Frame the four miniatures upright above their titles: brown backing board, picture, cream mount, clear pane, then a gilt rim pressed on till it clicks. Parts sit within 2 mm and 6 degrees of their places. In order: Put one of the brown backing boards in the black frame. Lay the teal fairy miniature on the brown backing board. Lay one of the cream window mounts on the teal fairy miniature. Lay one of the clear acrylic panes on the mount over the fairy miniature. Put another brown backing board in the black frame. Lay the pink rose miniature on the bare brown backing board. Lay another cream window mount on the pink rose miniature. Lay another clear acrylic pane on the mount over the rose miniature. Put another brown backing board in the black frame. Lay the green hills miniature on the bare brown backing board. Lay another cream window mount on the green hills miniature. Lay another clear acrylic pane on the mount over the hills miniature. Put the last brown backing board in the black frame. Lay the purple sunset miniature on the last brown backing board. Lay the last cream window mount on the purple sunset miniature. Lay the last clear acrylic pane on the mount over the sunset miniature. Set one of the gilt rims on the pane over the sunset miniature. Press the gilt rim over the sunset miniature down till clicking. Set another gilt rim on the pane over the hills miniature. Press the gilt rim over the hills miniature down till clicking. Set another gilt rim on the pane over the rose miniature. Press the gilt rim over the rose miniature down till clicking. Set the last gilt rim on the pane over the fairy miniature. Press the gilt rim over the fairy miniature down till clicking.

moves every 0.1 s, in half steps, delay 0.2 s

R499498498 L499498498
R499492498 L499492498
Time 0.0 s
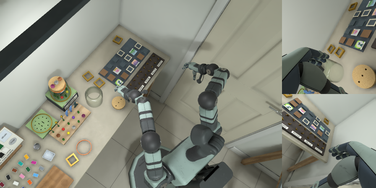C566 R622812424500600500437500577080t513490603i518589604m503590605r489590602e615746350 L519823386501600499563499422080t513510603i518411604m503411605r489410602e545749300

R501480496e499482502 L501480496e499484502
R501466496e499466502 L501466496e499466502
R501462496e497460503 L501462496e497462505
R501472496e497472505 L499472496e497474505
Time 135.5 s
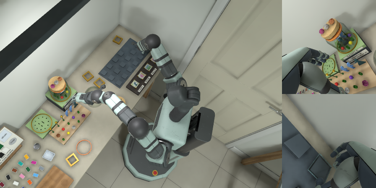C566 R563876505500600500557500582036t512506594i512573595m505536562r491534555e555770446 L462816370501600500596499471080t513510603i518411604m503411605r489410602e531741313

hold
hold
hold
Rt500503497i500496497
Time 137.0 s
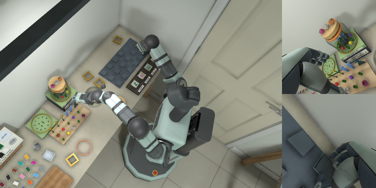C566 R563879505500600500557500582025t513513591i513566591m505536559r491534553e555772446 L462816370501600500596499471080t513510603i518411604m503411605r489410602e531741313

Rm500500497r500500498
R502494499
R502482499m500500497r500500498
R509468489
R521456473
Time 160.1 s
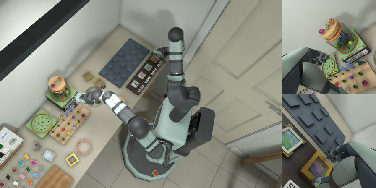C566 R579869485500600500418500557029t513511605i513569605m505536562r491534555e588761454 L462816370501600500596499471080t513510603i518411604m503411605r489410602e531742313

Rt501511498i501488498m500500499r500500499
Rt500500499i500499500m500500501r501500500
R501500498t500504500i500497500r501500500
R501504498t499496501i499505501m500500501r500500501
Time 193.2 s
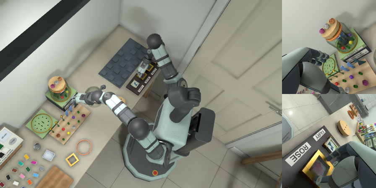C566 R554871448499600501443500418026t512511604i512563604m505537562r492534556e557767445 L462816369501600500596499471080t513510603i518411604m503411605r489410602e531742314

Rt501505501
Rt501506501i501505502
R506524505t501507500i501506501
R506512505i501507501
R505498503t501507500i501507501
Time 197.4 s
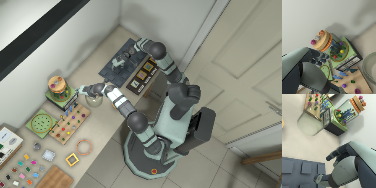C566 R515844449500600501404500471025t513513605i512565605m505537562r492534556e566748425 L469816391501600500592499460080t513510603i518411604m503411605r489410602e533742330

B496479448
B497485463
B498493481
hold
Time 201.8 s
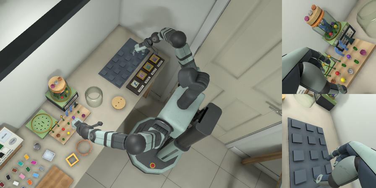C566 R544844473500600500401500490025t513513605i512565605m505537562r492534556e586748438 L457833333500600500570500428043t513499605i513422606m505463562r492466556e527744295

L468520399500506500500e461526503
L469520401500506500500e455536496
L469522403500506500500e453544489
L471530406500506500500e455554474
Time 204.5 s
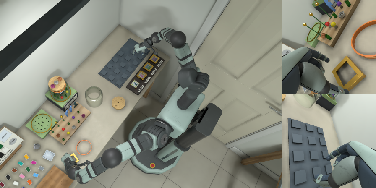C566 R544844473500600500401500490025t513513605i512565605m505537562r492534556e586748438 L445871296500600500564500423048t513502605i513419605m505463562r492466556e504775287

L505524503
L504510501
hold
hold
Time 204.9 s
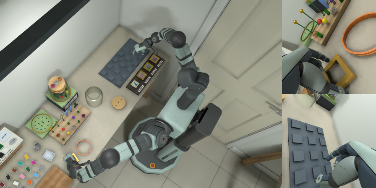C566 R544844473500600500401500490025t513513605i512565605m505537562r492534556e586748438 L446878297500600500563500422048t513502605i513419605m505463562r492466556e502778286

hold
Lt500497500i500503500
Lt500496500i500505500
Lt500496500
Lt500496500i500504500
Lt500496500i500505500
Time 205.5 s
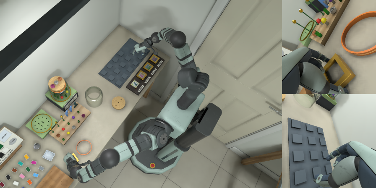C566 R544844473500600500401500490025t513513605i512565605m505537562r492534556e586748438 L446878297500600500563500423042t513499605i513424605m505463562r492466556e502778286

hold
Lt500501500i499500500
Lt500497500i500504500r500500499
Lt500492500i500508500m500500497r500500497
Lt500489500i501512500
hold
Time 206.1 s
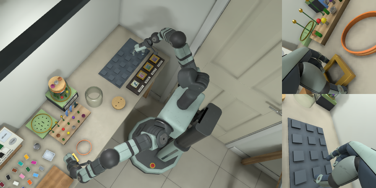C566 R544844473500600500401500490025t513513605i512565605m505537562r492534556e586748438 L446878297500600500563500423038t513496605i512427605m505463562r492466555e502778286

Lt501488500i501512500m500500497r500500498
Lr500500498
Li501511499m500500497r500500498
Lm500500497r500500498
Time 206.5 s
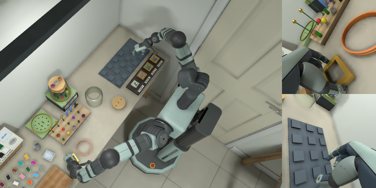C566 R544844473500600500401500490025t513513605i512565605m505537562r492534556e586748438 L446878297500600500563500423037t513496605i513428606m505463558r492466552e502778286

R498498494
R494498485 Lm500500498r500500498
R482498466
R465500446 Lm500499498r500499498
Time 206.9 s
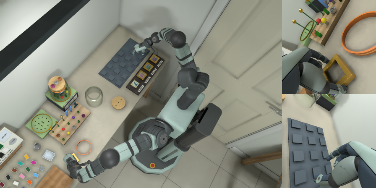C566 R543844472500600500401500490025t513513605i512565605m505537562r492534556e585748436 L446878297500600500563500423037t513496605i513429605m505463555r492466550e502778286

R455500430
R453500424
R461498437e490494459
R475498457e500494479 Lr500499499
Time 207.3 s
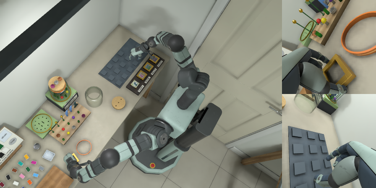C566 R535844460500600500401500490025t513513605i512565605m505537562r492534556e580747425 L446878297500600500563500423038t513496605i513429605m505462553r492465548e502778286

R489498478e502498491
R498500492
hold
hold
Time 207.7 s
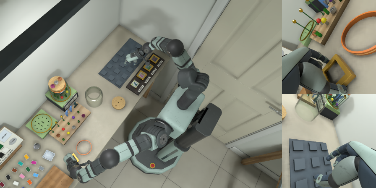C566 R530844451500600500400500490025t513513605i512565605m505537562r492534556e581746422 L446878297500600500563500423038t513496605i513429605m505462553r492464547e502778286

hold
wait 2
R506500505 L502498501
hold
hold
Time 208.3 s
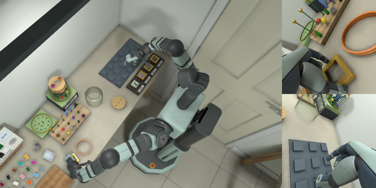C566 R530844452500600500400500490025t513513605i512565605m505537562r492534556e581746422 L446878297500600500563500423038t513496605i513429605m505462553r492464547e502778286

hold
L502486499
L502472499
R504498501 L502448501
L505430503
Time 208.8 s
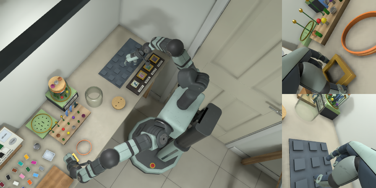C566 R530844452500600500400500490025t513513605i512565605m505537562r492534556e581746423 L446877297500600500563500423038t513496605i513429605m505462553r492464547e503777287

L504420501
L504422501
L504440501
L502462499
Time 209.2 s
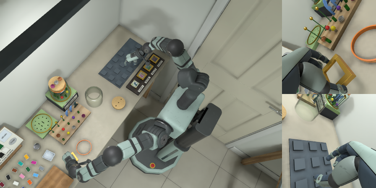C566 R530844452500600500400500490025t513513605i512565605m505537562r492534556e581746423 L446863297500600500563500423038t513496605i513429605m505462553r492464547e508766289

R502500499 L502482499
hold
hold
L502498501
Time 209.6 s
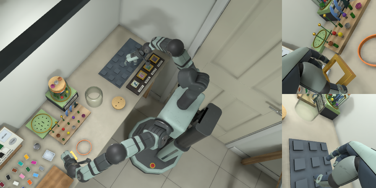C566 R530844452500600500401500490025t513513605i512565605m505537562r492534556e581746423 L446856297500600500563500423038t513496605i513429605m505462553r492464547e509763290

B500499500
B497492500
B493478500
B488463500
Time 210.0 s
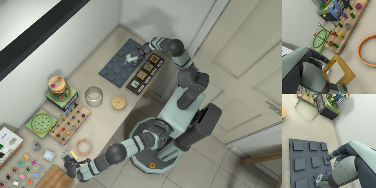C566 R530844452500600501401500490025t513513605i512565605m505537562r492534556e582746423 L446856297500600500563500423038t513496605i513429605m505462553r492464547e510763290

B484452500
B482447499
B483448499
B486456500
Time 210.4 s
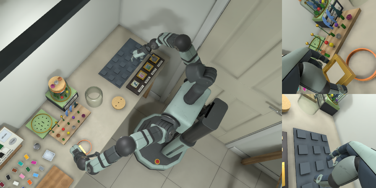C566 R547844465500600500400500490025t513513605i512565605m505537562r492534556e598746436 L463855310500600500563500422038t513496605i513429605m505462553r492464547e526762303

B490468500
B494483500
hold
hold
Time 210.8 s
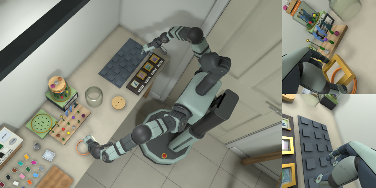C566 R559844475500600500400500490025t513513605i512565605m505537562r492534556e609746445 L475855320500600499563500422038t513496605i513429605m505462553r492464547e537764312

hold
hold
hold
hold
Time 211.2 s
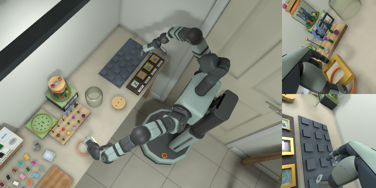C566 R558844473500600501400500490025t513513605i512565605m505537562r492534556e609746444 L473856318500600500563500422038t513496605i513429605m505462553r492464547e537763311

hold
hold
L502500501
L510498512500504500500
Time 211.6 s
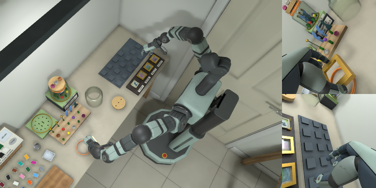C566 R559844474500600500400500490025t513513605i512565605m505537562r492534556e609746444 L474856319500600500563500422038t513496605i513429605m505462553r492464547e537763312

L518498526500508500500
L534500551500516500500
L546502572500524500500
L554504586500528500500
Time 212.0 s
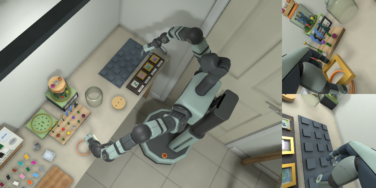C566 R559844474500600500400500490025t513513605i512565605m505537562r492534556e609746444 L478856324500600500558500419038t513496605i513429605m505462553r492464547e538761314

L558506591500530500500
L559506595500532500500
L559504595500532500500
L559504595500532500500
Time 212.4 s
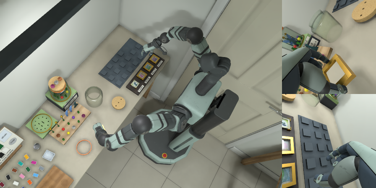C566 R559844474500600500400500490025t513513605i512565605m505537562r492534556e609746444 L489858343500600500539500408038t513496605i513429605m505462553r492464547e537757325

L561506595500532500500
L559506595500532500500
L559506595500532500500
L559506595500532500500
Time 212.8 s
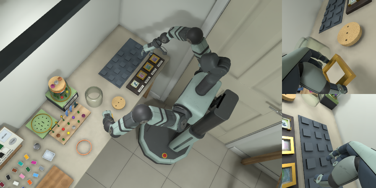C566 R559844474500600500400500490025t513513605i512565605m505537562r492534556e609746444 L501859364500600500516500401038t513496605i513429605m505462553r492464547e538754337

L561504595500530500500
L561504595500530500500
L561504595502532499500
L559506595502532499500
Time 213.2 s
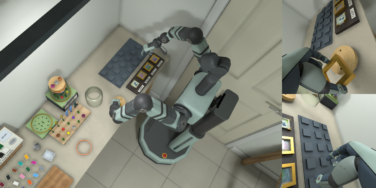C566 R559844474500600500400500490025t513513605i512565605m505537562r492534556e609746444 L514861384500600499494499400038t513496605i513429605m505462553r492464547e539753351

L557506594500532500500
L559506593500532500500
L559506595502530499500
L559506595502530499500
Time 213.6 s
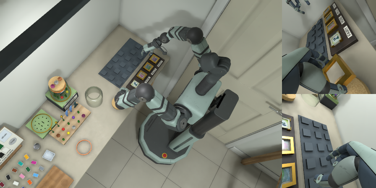C566 R559844474500600500400500490025t513513605i512565605m505537562r492534556e609746444 L526862404500600499470500405038t513496605i513429605m505462553r492464547e542755365

L559506593501530502500
L556508586501530502500
L549512575500526500500
L531520547502516499500
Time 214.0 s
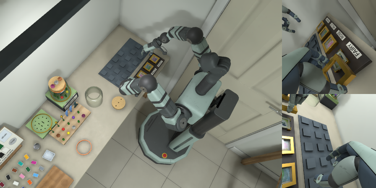C566 R559844474500600500400500490025t513513605i512565605m505537562r492534556e609746444 L538864424499600500450500414038t513496605i513429605m505462553r492464547e547759378

L512524519502506499500
L503514503
L501504498
hold
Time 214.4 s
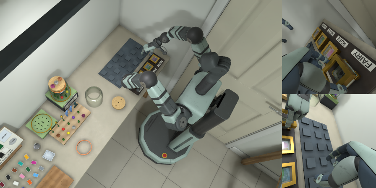C566 R559844474500600500400500490025t513513605i512565605m505537562r492534556e609746444 L542869430500600500443500418038t513496605i513429605m505462553r492464547e547763383

hold
hold
hold
L499500498
L499500496
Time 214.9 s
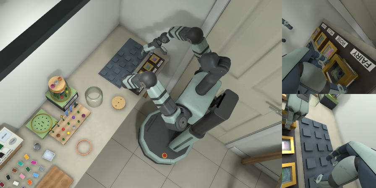C566 R559844474500600500400500490025t513513605i512565605m505537562r492534556e609746444 L542869430500600500443500418038t513496605i513429605m505462553r492464547e547763383

hold
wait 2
L506498498500502500500
L510500497
L510506497
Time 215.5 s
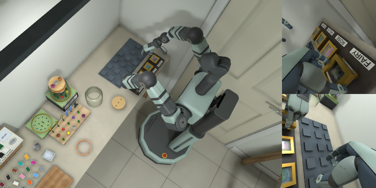C566 R559844474500600500400500490025t513513605i512565605m505537562r492534556e609746444 L542869430500600500443500418038t513496605i513429605m505462553r492464547e547763383

L505512496
L501514498
L499512498
L500510500
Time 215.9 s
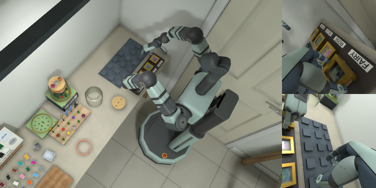C566 R559844474500600500400500490025t513513605i512565605m505537562r492534556e609746444 L543870430500600500443500418038t513496605i513429605m505462553r492464547e546765383

L502510499
L502510499
L501508498
L501504498
